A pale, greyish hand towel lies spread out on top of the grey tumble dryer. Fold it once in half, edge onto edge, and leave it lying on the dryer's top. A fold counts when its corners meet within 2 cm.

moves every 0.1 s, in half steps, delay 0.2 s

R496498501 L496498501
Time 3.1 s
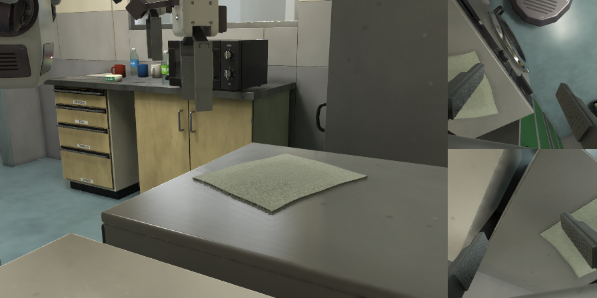C514 R489524412500600500476500597104e433436392 L459512510500600500476500597104e418409554

hold
R497498499501500497500
R501498496503498497500
R502500493505496496500
R503502489506494494500
R502504487508494491500e481516479 L499500503
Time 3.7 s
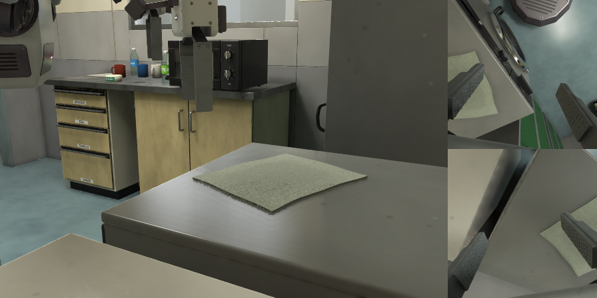C514 R489524411501600501475500597104e432437391 L459512510500600500476500597104e418408554

R503504484511492488500e476520476
R508506485513488488500
R510510484512486486500
R512514486514486483500
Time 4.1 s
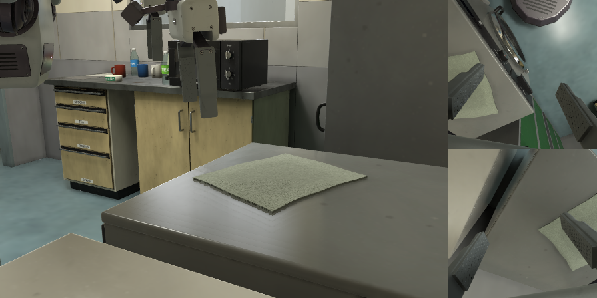C514 R490525408507599507470495595104e428441386 L459512510500600500476500597104e418408554

R515520489515484481500e475550468
R521524493516480478500
R523526501516476476500
R529530512515474474500
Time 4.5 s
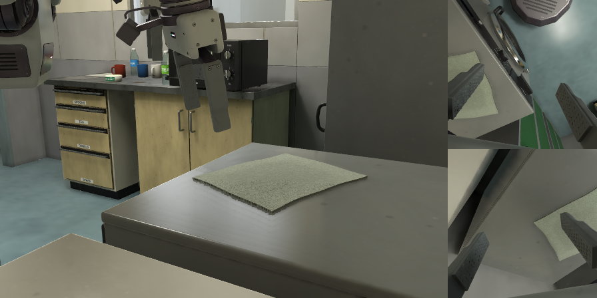C514 R494528405517597519459489590104e422450379 L459512510500600500476500597104e418409554

R536532522514472472500e498578480
R544534532516470470500e505588484
R550534545513468469500e516588491
R556534560510464465500e530586501
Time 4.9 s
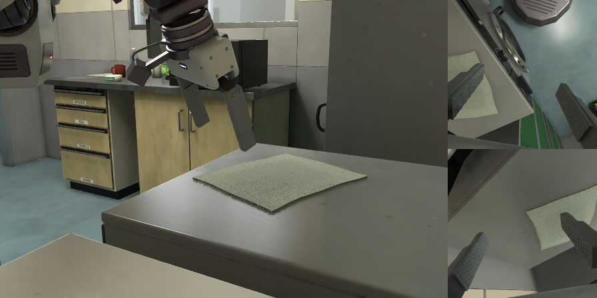C514 R500535407529589535440488579104e419465374 L459512510500600500476500597104e419408554

R559532574508464464500e538588509
R562528585506464467500e552584519
R562528596503464470500e568576531
R568524615499462471500e585566545
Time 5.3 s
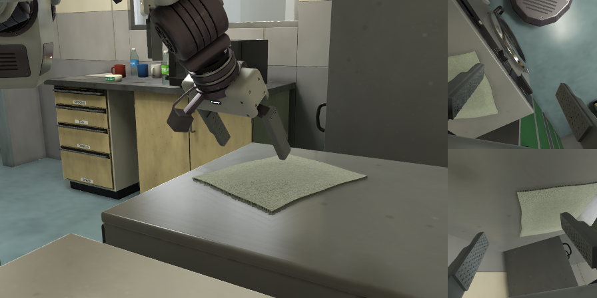C514 R512542418538578551420499560104e424483374 L459512510500600500475500597104e419408554

R561524621493464477500e591550555
R553516622488464481500e596532564
R547508624484462482500e597518574
R541498625479460481500e602500583
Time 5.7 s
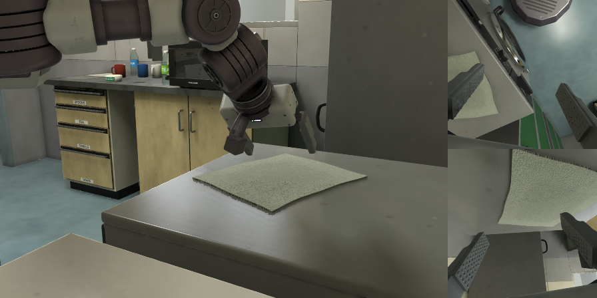C514 R526549440537571561408515537104e440496382 L459512510500600500476500597104e418409554

R536492623476458482500e600480592
R531488612469458482500e591466597
R522494598461458483500e584448601 L496498501
R509504570456462487500e568444596
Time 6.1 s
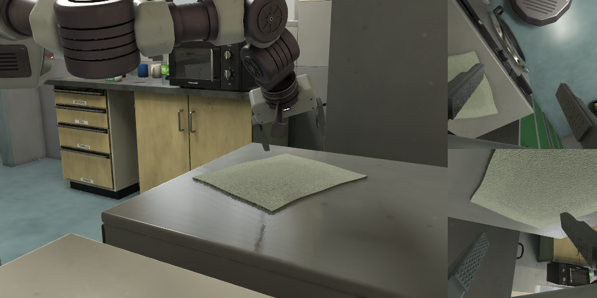C514 R536550466528575560405530506104e460497399 L459512510500600500476500597104e418408554

R501512537456468493500e553444588
R497520509457474497500e539446578
R498522486458480499500e530448568
R497518471458482501500e524456564
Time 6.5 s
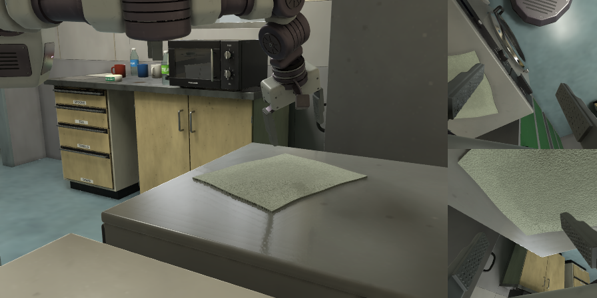C514 R539551482520588542412535469104e475486419 L459512511500600500476500597104e418408554

R500512460460486500500e519462561
R505500455461490497500e513458555
R509492449463492497500e510462551
R511482448465494496500e507464548
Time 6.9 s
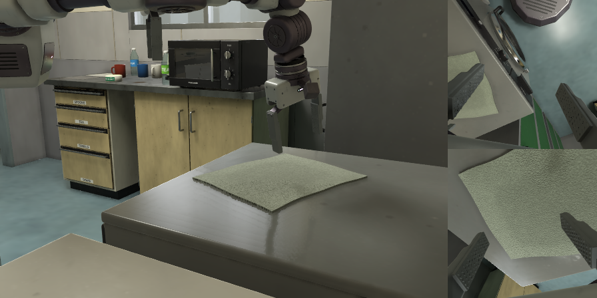C514 R540555476516597517418522448104e480476431 L459512510500600500476500597104e418408554

R512474450467496496500e506468546
R512472452472496496500e505474542
R512470458475498495500e503478537
R511470463477498495500e503480535
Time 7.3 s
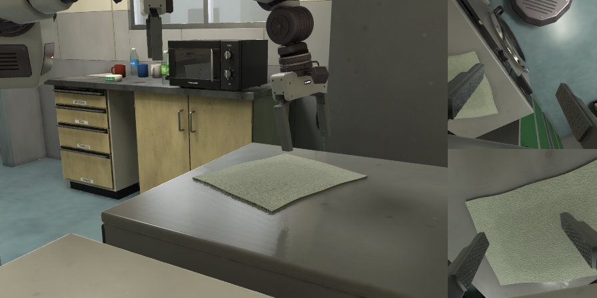C514 R543552465518598493421510440104e481467440 L459512510500600500476500597104e418408554

R509472468480498496500e501486529
R506474473484500497500e499486523
R504478480489500497500
R501484489493500498500
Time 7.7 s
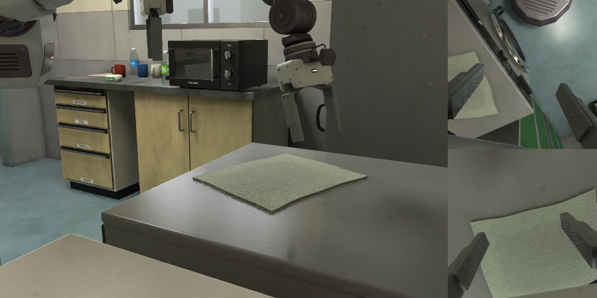C514 R546546457521595477422502437104e481462445 L459512510500600500476500597104e418408554

R499492496
hold
hold
hold
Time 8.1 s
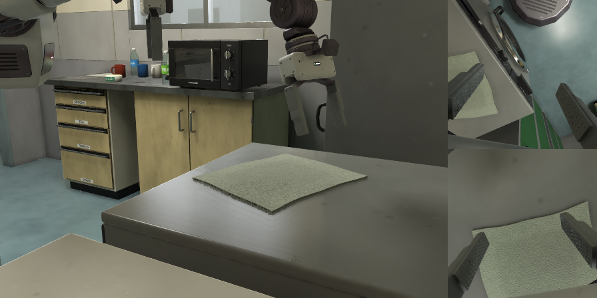C514 R547543454522593472422500437104e480460447 L459512510500600500476500597104e418408554

hold
R494498502
R492498502
R492496502
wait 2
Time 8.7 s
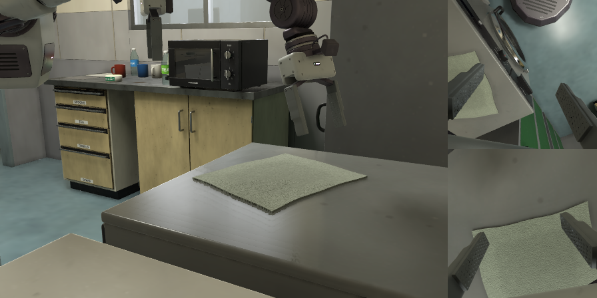C514 R547543454522593472422500437104e480460447 L459512510500600500476500597104e418408554

hold
R496502501500500500485 L516514497497480497500
R494508500500500500483 L537532491492458496496
R496514499 L554548485490440495500
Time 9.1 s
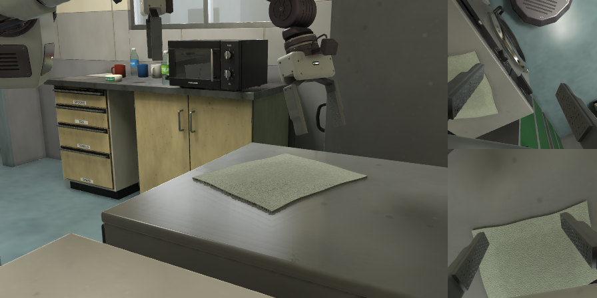C514 R546543454522593472422500437104e480460446 L459512510500600500474500597104e418408554

R498516501500498500488 L564554484488430495494
R496514501 L565556482486426496500
R494512500 L566556477484424495497
R494514500 L566556475482424497500
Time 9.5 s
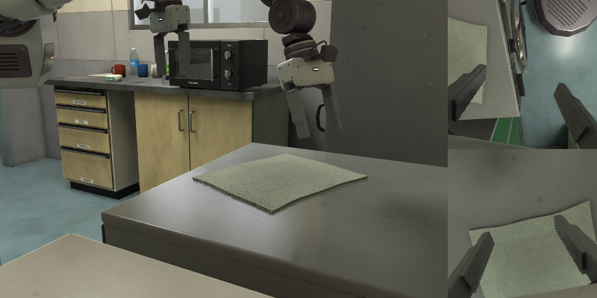C514 R546546454522593472423500437086e480461446 L472523507504600494435508575098e429417554

R496516499 L568556475481424500497
R496516501 L569556472481426500500
R496516501 L571556472479426500500
R496514501 L573554473478426503500
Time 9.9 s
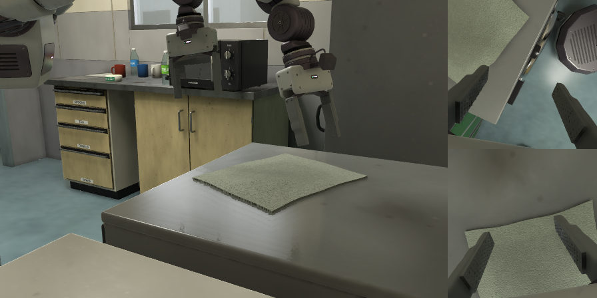C514 R546550454523593472423500437086e481463445 L486535501511598486405514528092e441431555

R496512501 L575554479477426505495
R496512501 L574554483477428505500
R496512501 L569550487477434505500
R496512501 L560542490479442507500
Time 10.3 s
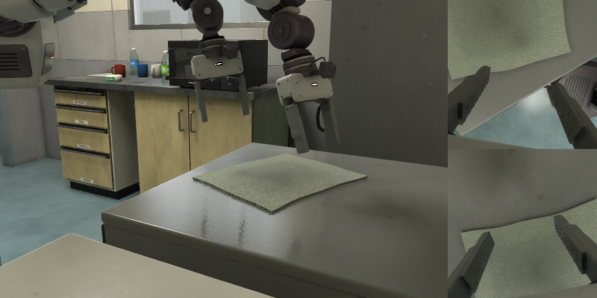C514 R546554454523593472423500437086e481465445 L502547496517596478404511473087e451448555

R496510501 L546532492483456505500
L525518494490474501500
L506504498496490499500
hold
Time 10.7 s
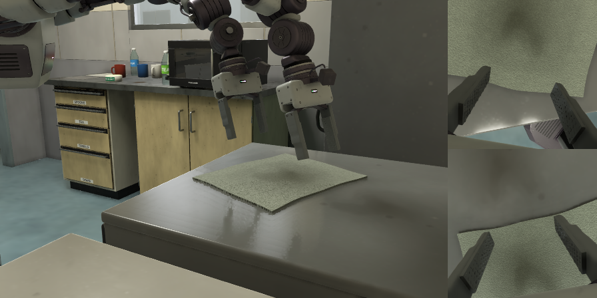C514 R546556454523593472423500437086e482467445 L514556494522594473421500438087e456463554

hold
hold
hold
hold
L496496501
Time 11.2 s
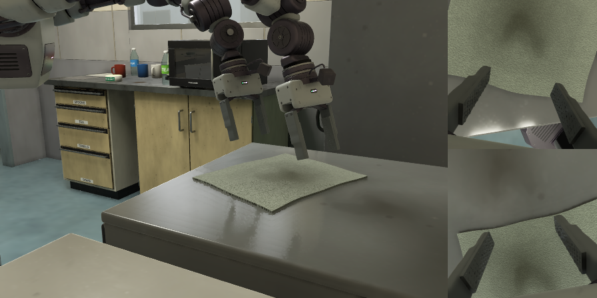C514 R546556454523593472423500437086e482467445 L515556494523593472423500437087e456464554

hold
L495496504
hold
hold
R496512501 L497512503
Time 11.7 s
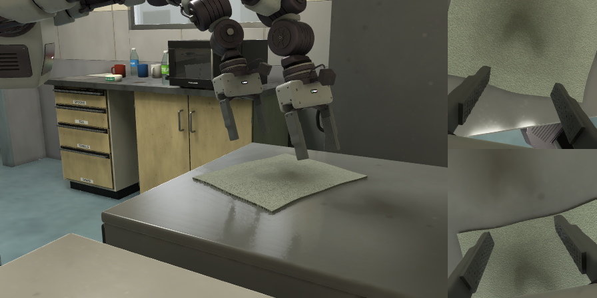C514 R546556454523593472423500437086e482467445 L515556494523593472422500437087e456464554

R494536502 L495536506
R494554502500498500500 L495556506500498500500
R497560503 L497560503
R496556501 L496556501
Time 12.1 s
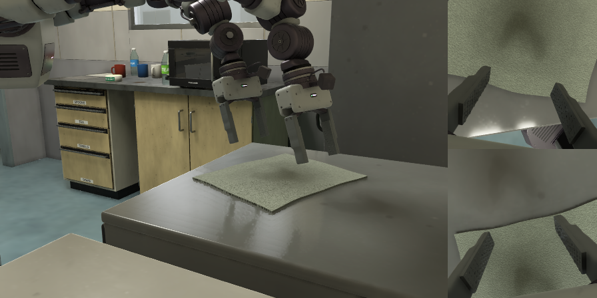C514 R546560454523593473423500437086e482470445 L514559494523593472422500437087e456466555

R496546501 L496548501
R497530499 L498532501
R497514499 L498514501
R496504501 L498506501500500500497
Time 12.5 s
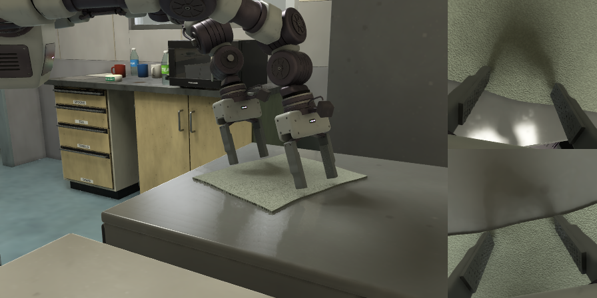C514 R546572454523594473423500436086e483477446 L514572494522593472423500436087e458475553

L498506501500500500500
hold
hold
hold
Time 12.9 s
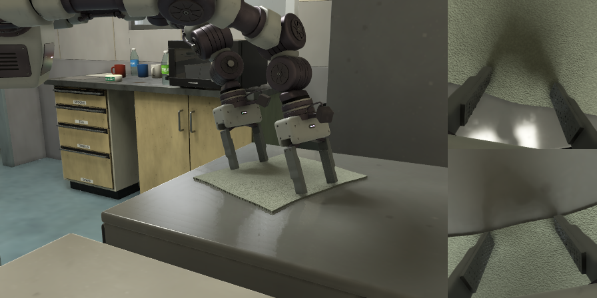C514 R546573454523593473423500436086e483479447 L515574494523593472423500436083e458477553

hold
R497506499 L497506499
R497508499500500500490 L497508499500500500490
R497510499 L497508499500500500490e502520499
R497510499500500500490 L499510498500500500490e502522499
R500510500500500500490 L500510500501500502490e503518495
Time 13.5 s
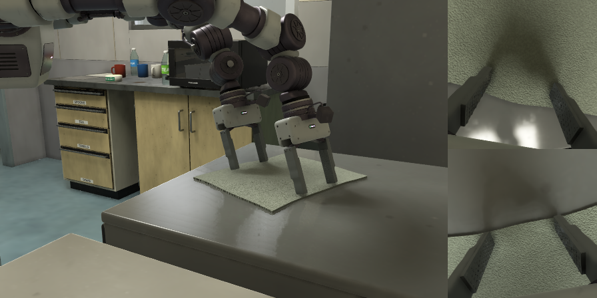C514 R546574454523593472423500436082e483479447 L514574494523593472423500436080e458477552

R498510501500500500490 L498510501501500502490
R498510501500500500490 L498510501500500500490
R497510499500500500490 L498510501500500500490
R497510499501500502490 L498510501500500500490
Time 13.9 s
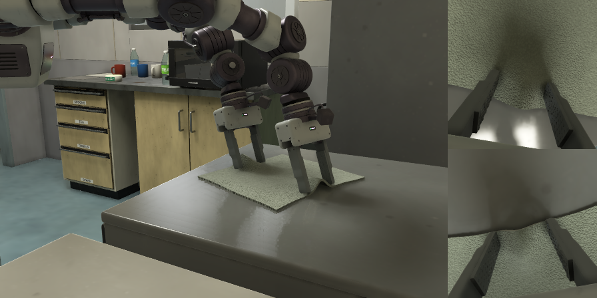C514 R546574454523593472423500436063e483480447 L515575494523593472423500436061e458479552

R498510501501500502490 L498510501501500502490
R498510501500500500490 L496510501501500502490
R497510499500500500490 L496510501501500502490
R497510497500500500490 L496510501500500500490
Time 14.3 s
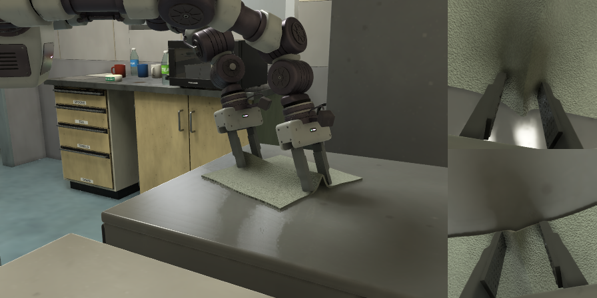C514 R546575453523593472423500436042e483480448 L515575493523593472423500436040e458480552

R499510498500500500490 L496510501500500500490
R497510499500500500490 L496510501501500502490
R497510499500500500490 L498510501501500502490
R497508499500500500490 L496508501500500500490
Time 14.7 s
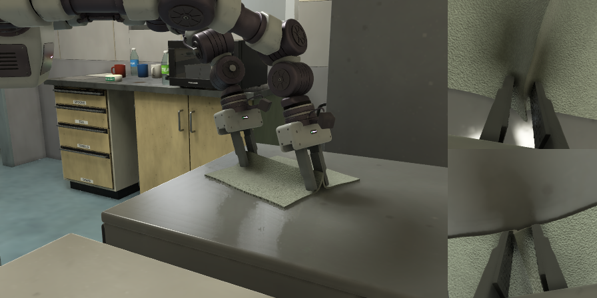C514 R547576453523593472423500436025e483481448 L515576493524593472423500436022e458481552

R496504501501500502492 L495504504500500500493
R496504501501500502494 L497504503501500502495
R496502499500500500500 L497502503
R494500500
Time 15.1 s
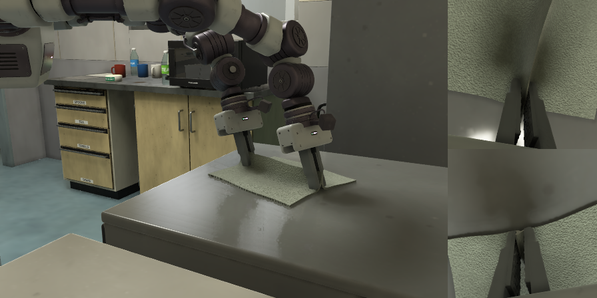C514 R547577453523593473423500436007e483481448 L515577493523593472423500436006e458481552

hold
hold
R496482501500500500490 L497482505
R499460503 L498460507
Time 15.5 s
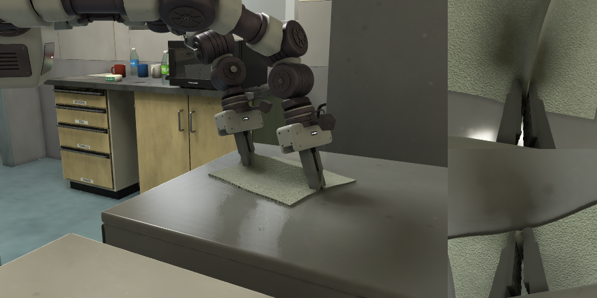C514 R547577453523593473423500436006e483481447 L515577493523593472423500436006e458481551

R501438504 L499438509
R502428506 L500430508
R507422510 L506424513
R512424513 L513424515
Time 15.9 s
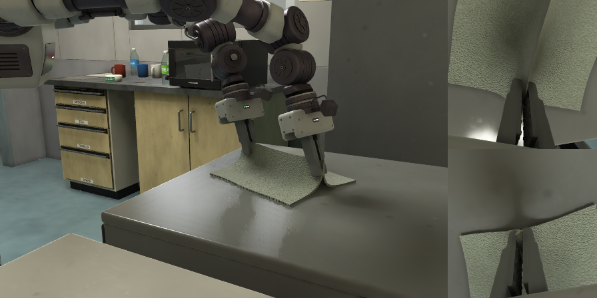C514 R548568453523593473423500436005e483477446 L516568494523593472423500436006e458476553

R515428514 L516428518
R517432514 L516432516
R512442513 L511442513
R507454510 L508454512
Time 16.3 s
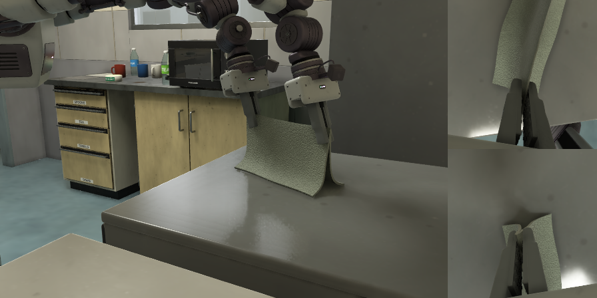C514 R551553456523594473423500436005e482469450 L519553497523593472423500436006e456466555

R504472507 L502474508
hold
R496500499 L497498503
hold
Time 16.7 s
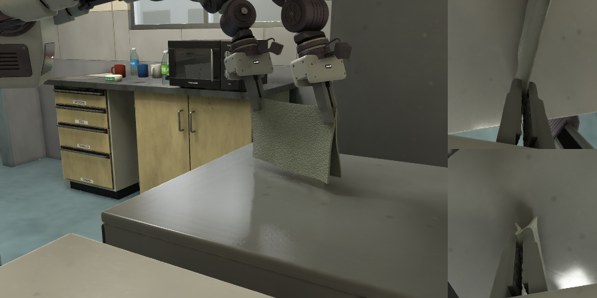C514 R553545458523593473423500436005e482465456 L521545498523593472423500436006e455461555

hold
hold
hold
hold
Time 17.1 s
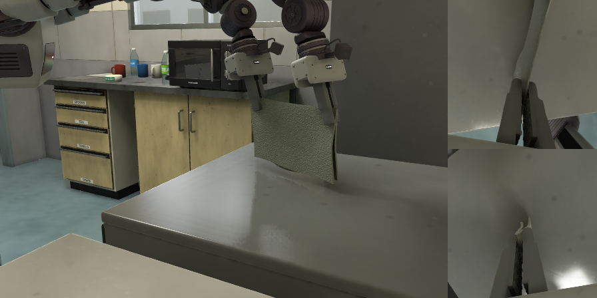C514 R553545458523593473423500436005e482465456 L521545498523593472423500436006e455461555

R479510486 L479510488
R459522471 L461524475
R448532462 L449534464
R446538460e492508435 L446538462
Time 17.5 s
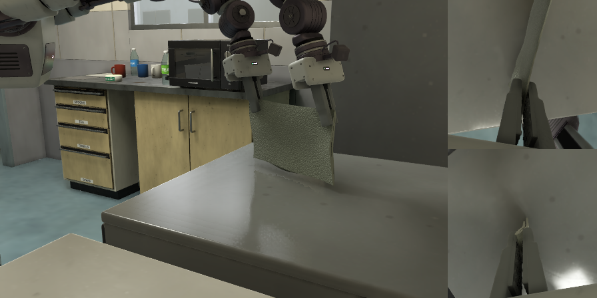C514 R551547456523593472423500436005e482465454 L519547497523593472423500436006e455461555

R447544464 L449544466
R450548467 L451548469
R452550467 L452550469
R451550465 L452548467
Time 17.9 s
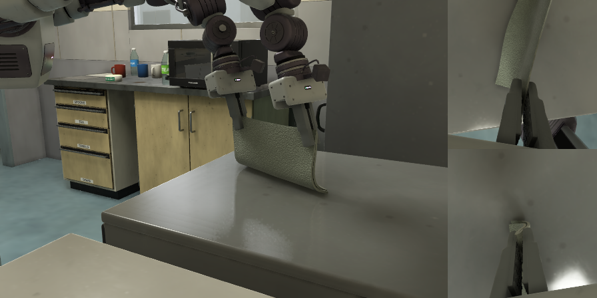C514 R541555448523593473423501436005e480465437 L509556489523593473423500436006e456464554

R449548464 L452546467
R451544465 L452544467
R451540465 L452540467
R455534470 L455532470
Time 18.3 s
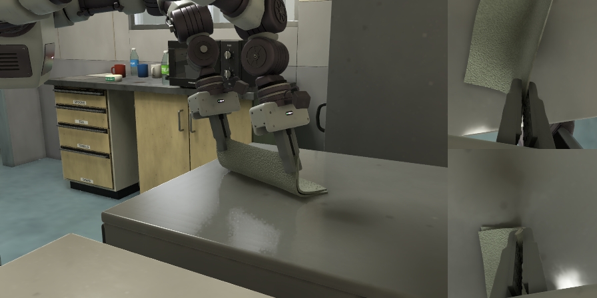C514 R531566441523593473423501436005e477470426 L500566481523593472423500436006e457471551

R463524474 L461524477
R471516480 L469518482
R482508491 L482508491
L493502498500500500500
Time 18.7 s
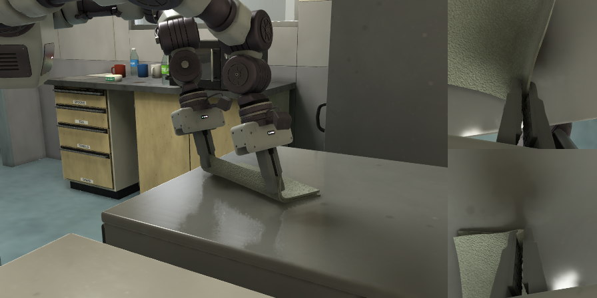C514 R523573435524593473423501436005e473474417 L492573475523593472423500436006e457476547

hold
hold
hold
R490494495498500501515 L489492497500500500515
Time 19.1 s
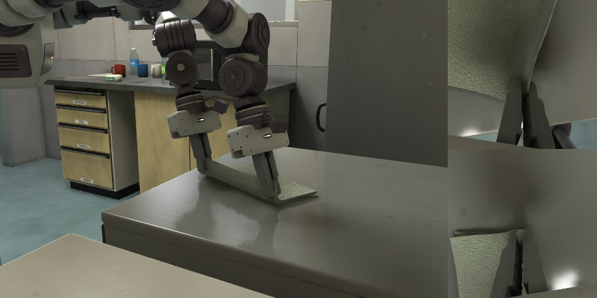C514 R522573434523593473423501436005e473475415 L491574474523593473423500436006e457477545

R482488489498500501530e493490490 L481488491500500500530
R477482486e489484485 L476484489
R475478487500500500536 L475478487500500500534
R476470489 L477468488
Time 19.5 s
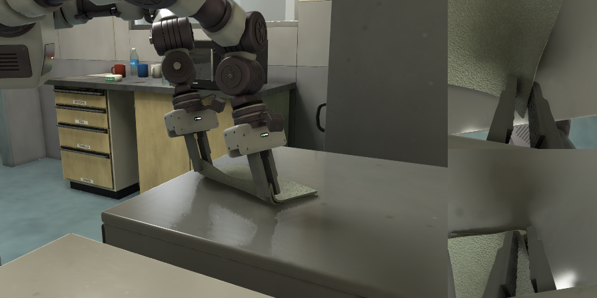C514 R520572432523593472423500436018e472474414 L488572473523593473423500436021e457476545

R481460491 L478460490
R488446495 L486448494
R494434500 L491436499
R489426504e490452503 L494426506
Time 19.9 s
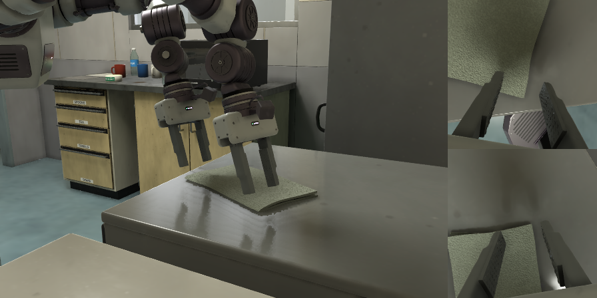C514 R516565430523593473423500436050e468470409 L484565470523593473423500436050e456472544

R481422506e487440504 L485422513
R463426509e482438502 L470428524
R445436511e476444497 L456438533
R435448514e477448499 L447450540
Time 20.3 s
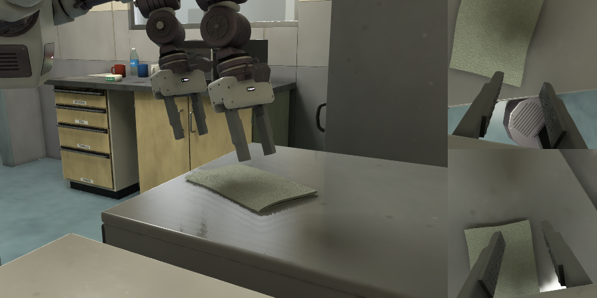C514 R514550430524593473423501436050e465460408 L482550472523593473423500436050e455461546

R435460514e479458500 L447462540
R443472514e482464503 L453472536
R453482511e485466507 L461482529
R471490507 L476490518
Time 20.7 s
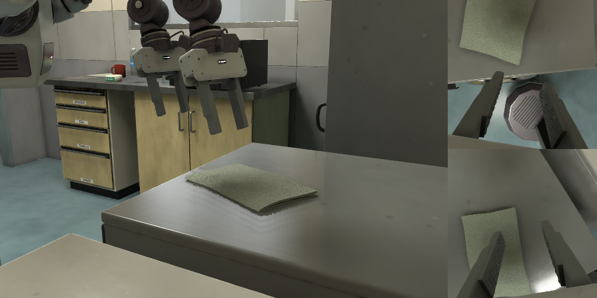C514 R501540433524593473423501436050e459449407 L472540479524593473423501436050e453452555

hold
hold
hold
hold
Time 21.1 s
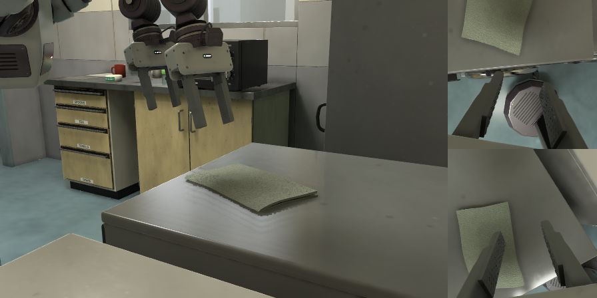C514 R496539434523593473423500436050e457444407 L468539482523593473423500436050e452450558

hold
R497496503 L494498502
R497496503
hold
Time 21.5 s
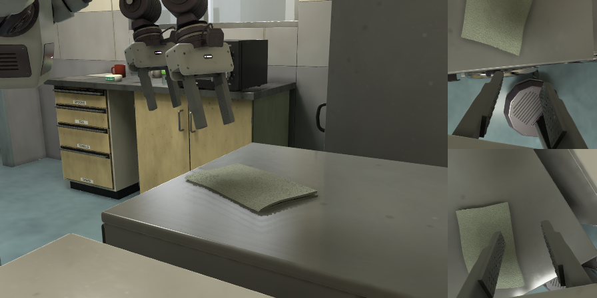C514 R496539434523593473423500436050e457444407 L468539482523593473423500436050e452450558

hold
hold
L497498503
hold
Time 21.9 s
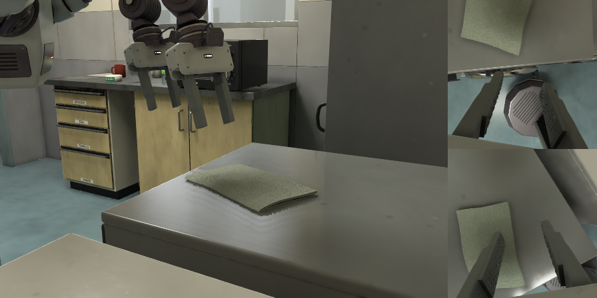C514 R496538434523593473423500436050e457444407 L468539482523593473423500436050e452450558

hold
hold
hold
hold
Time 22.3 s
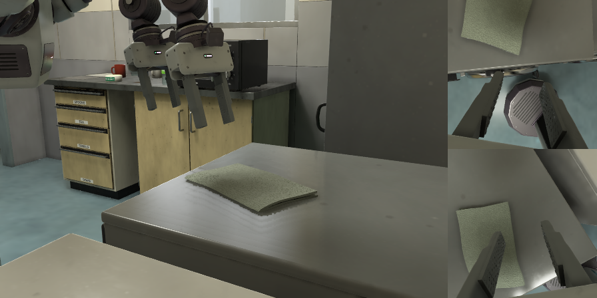C514 R496538434523593473423500436050e457444407 L468539482523593473423500436050e452450558

done
